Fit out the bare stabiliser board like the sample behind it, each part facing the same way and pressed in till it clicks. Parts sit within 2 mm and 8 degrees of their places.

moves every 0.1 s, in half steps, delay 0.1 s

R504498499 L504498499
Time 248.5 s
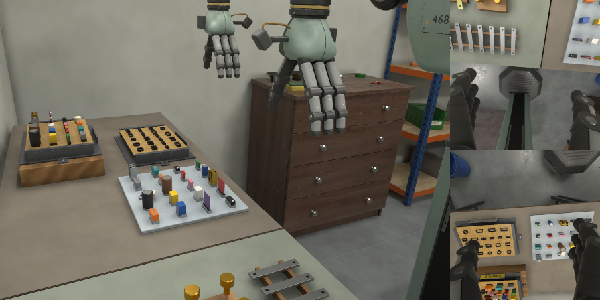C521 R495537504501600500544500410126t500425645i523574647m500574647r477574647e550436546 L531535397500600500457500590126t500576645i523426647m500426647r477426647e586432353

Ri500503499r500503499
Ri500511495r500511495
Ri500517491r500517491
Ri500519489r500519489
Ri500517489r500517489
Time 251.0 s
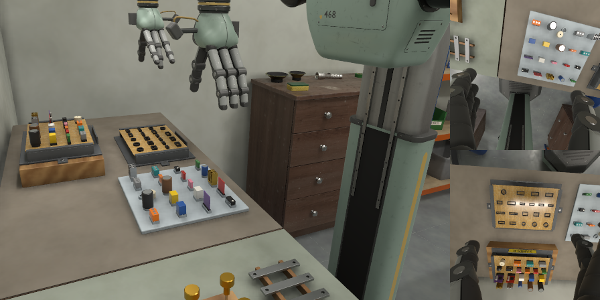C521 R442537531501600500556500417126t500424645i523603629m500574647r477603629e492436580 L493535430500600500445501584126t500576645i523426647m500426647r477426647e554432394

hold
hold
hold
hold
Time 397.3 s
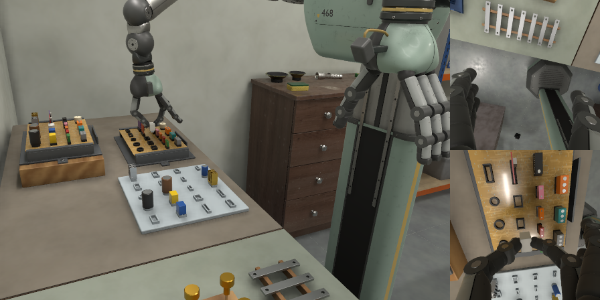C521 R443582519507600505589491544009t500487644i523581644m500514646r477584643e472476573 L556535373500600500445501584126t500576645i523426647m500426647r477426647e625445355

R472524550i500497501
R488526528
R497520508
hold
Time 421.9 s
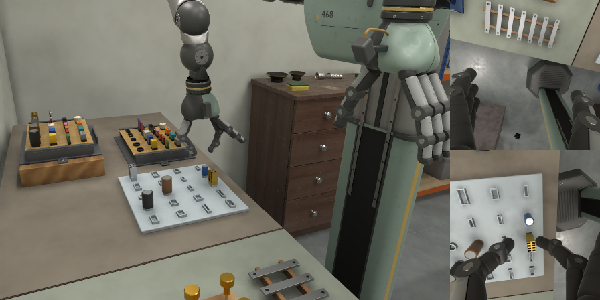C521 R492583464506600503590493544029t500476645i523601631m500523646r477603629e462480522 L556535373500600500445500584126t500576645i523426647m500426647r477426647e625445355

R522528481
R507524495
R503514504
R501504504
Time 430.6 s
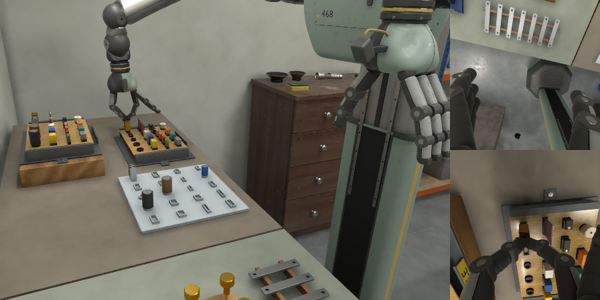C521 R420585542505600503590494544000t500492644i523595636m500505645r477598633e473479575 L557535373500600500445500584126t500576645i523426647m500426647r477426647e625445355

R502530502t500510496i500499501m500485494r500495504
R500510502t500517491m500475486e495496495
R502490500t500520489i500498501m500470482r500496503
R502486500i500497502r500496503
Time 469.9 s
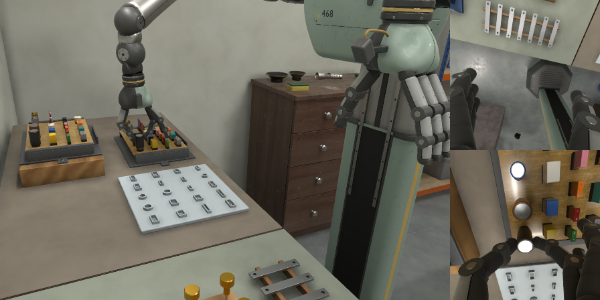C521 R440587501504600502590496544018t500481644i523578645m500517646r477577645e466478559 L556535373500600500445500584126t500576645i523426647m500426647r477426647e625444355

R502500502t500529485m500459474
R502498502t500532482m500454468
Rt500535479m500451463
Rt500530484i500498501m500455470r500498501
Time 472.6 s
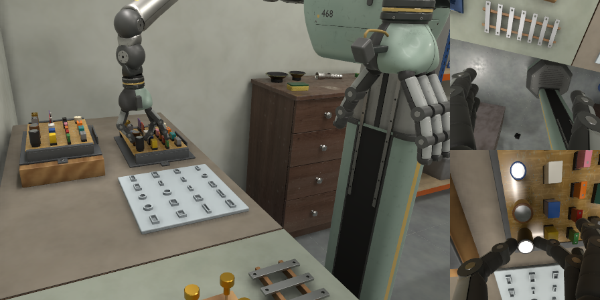C521 R440588502504600502590496544022t500480644i523577645m500520645r477577645e466479559 L556535373500600500445500584126t500576645i523426647m500426647r477426647e625444355

R502496502t500498500m500502500
R502486502t500493500i500508496m500507501r500508496
R502474500t500490501i500516491m500509501r500514492
R502460500i500517490m500507501r500517490
R502450500498500500500t500495501i500516490m500503501r500513491
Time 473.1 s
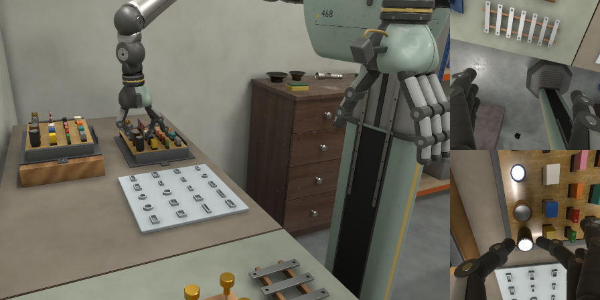C521 R440585502504600502590496544035t500474644i523588640m500526646r477586641e466477561 L556535373500600500445501584126t500576645i523426647m500426647r477426647e625444355

R503458504i500511492r500511492
R504470512i500507494r500508493
R502476530
R502476546r500504497e515484534
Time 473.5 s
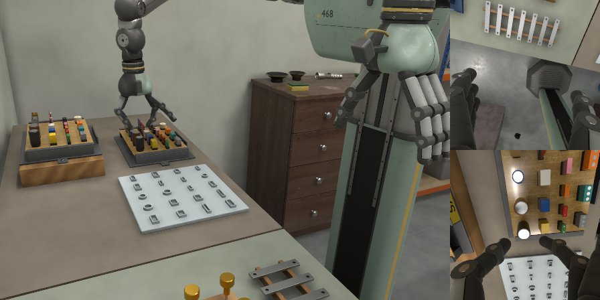C521 R440577504503600501590496544040t500471645i523601631m500528647r477600631e468475565 L556535373500600500445500584126t500576645i523426647m500426647r477426647e625444355

R503476568r500502499e525490551 Le496504499
R501478583i500502498e532498562
R503484582e534504560
R501486570
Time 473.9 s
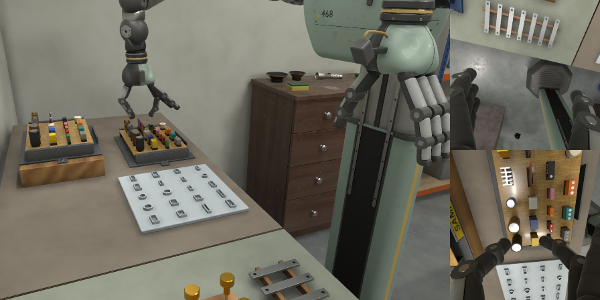C521 R439572519503600502590496544040t500471645i523597634m500528647r477603629e475474578 L556535373500600500445500584126t500576645i523426647m500426647r477426647e625446355

R500490564i500502498
R499488567500500500500
R501488583
R500488595i500504497
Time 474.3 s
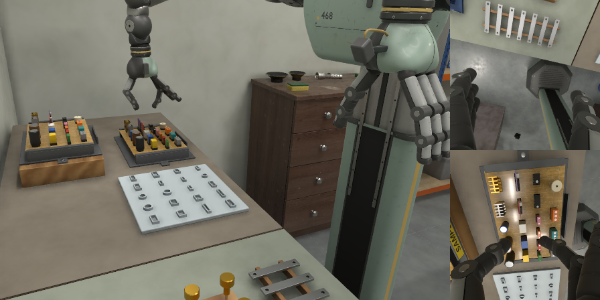C521 R438570534503600502590496544040t500471645i523595635m500528647r477602630e482476589 L556535373500600500445500584126t500576645i523426647m500426647r477426647e625446355

R501490587
R502494564
R502496532i500504496
Ri500504496
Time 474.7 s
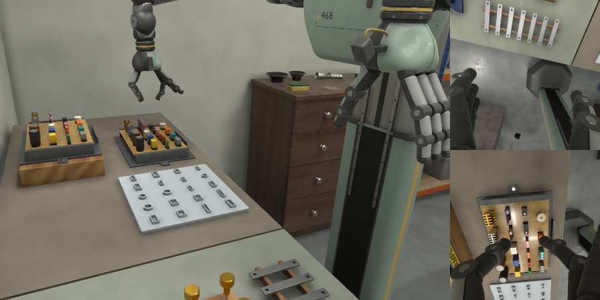C521 R438568551503600502590496544040t500471645i523599633m500528647r477602630e489479596 L556535374500600499445501584126t500576645i523426647m500426647r477426647e625446355

hold
R502498498500500500500
hold
hold
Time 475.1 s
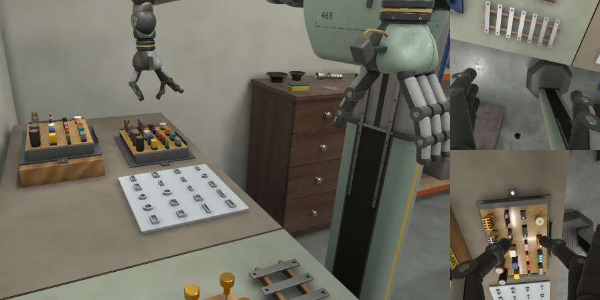C521 R438568551503600502590496544040t500471645i523599633m500528647r477602630e489479596 L556535373500600500445501584126t500576645i523426647m500426647r477426647e625446355

hold
hold
hold
hold
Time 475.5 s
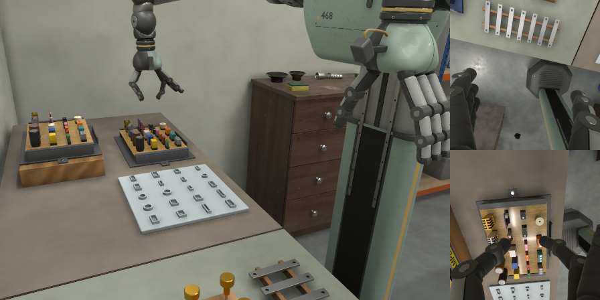C521 R438568551503600502590496544040t500471645i523599633m500528647r477602630e489479596 L556535373500600499445501584126t500576645i523426647m500426647r477426647e625446355

hold
hold
hold
hold
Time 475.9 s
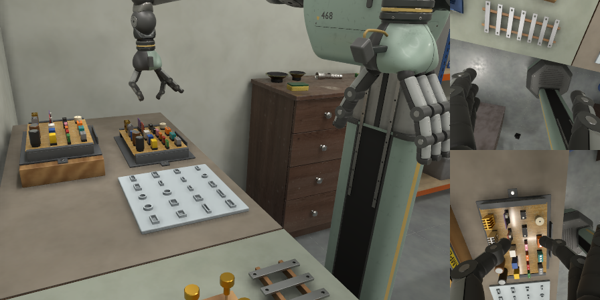C521 R438568551503600502590496544040t500471645i523599633m500528647r477602630e489479596 L556535373500600499445501584126t500576645i523426647m500426647r477426647e625446355

done
